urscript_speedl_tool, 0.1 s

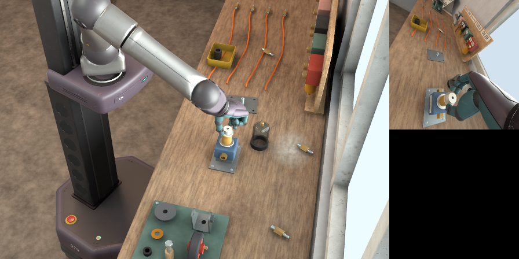R 105 1049 1050, 0 100 -1, 72 0 69, 32, tips 15 23 124, 24 70 125, 6 71 125, -10 40 66, -22 40 59. Base. Camera 1179, 1 71 70, 100 -1 0

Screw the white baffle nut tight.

speedl(in_tool([0.001, -0.005, -0.002, 0.03, 0.00, -2.18]), a=5)
rq_move(169)
set_thumb([0.000, 0.000, 0.000])
set_index([0.000, 0.000, 0.000])
set_middle([0.000, 0.000, 0.000])
set_ring([0.000, 0.000, 0.000])
set_little([0.000, 0.000, 0.000])
set_base([0.000, 0.000, 0.00])
